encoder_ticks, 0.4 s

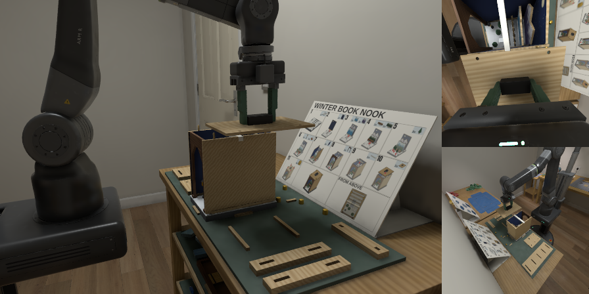R joints 14 22 87 0 70 -102, 474 -172 272, 1 0 -100, 100 -4 1, 59. Torso joints 483. Base. Camera 143 -770 377, 36 90 -24, 92 -38 -3
2208,2300,3036,2046,2848,891,59,483,0,0,2048

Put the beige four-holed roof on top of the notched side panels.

2076,2251,3082,2051,2855,1010,50,483,0,0,2048
